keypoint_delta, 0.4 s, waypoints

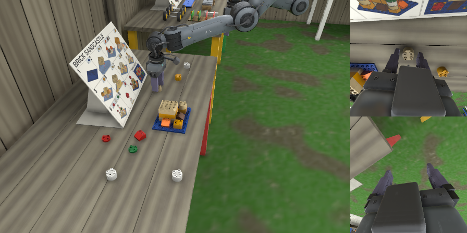R 303 520 1431, 0 100 0, 53 0 85, 94. L -79 633 1034, 0 100 0, 36 0 93, 48. Base. Camera 660, 0 62 79, 100 0 0

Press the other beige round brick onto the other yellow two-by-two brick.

R500500500 L501507499481500456515500545 B500500500
